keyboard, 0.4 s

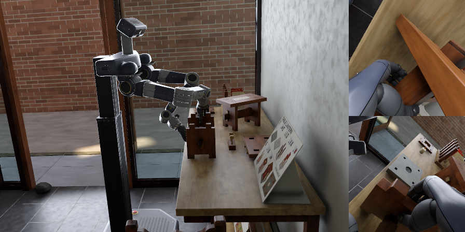R 124 606 1980, 0 100 1, 0 -1 100, 17, tips 15 29 124, 20 61 126, 4 61 125, -12 59 122, -28 59 109. L 114 668 1884, 95 0 -30, -1 -100 -1, 53, tips 15 -13 124, 21 -81 125, 4 -82 125, -12 -82 121, -28 -77 109. Base. Camera 1565, -2 28 96, 100 6 0

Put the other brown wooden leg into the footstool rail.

R> a1 f1 s11 x15 L> x15
